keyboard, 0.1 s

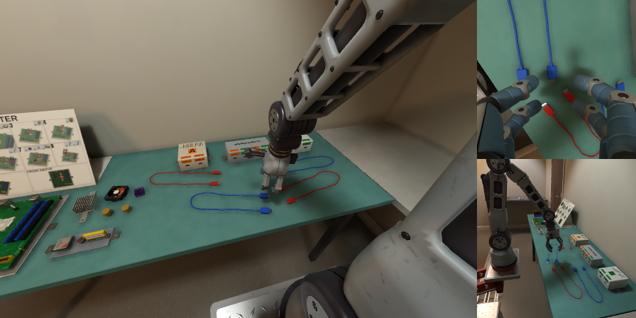R 100 399 372, -4 97 22, 10 -21 97, 42, tips 18 -30 147, 18 28 147, -18 28 147, -18 -29 147. Base. Head -13 40. Camera 514, 0 64 77, 100 0 0

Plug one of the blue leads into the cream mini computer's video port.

> a1 f7 s2 x1
